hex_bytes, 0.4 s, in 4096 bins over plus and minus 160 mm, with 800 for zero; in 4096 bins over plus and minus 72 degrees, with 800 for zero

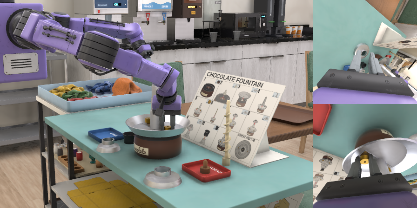R 40 423 1457, 5 91 42, -99 1 10, 25. L -30 308 1929, 36 84 -40, 57 -54 -62, 26. Base. Camera 537, 0 23 97, 100 0 0

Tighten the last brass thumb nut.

7FF80680F93B800AABDC1800800800800800800B9E800800800
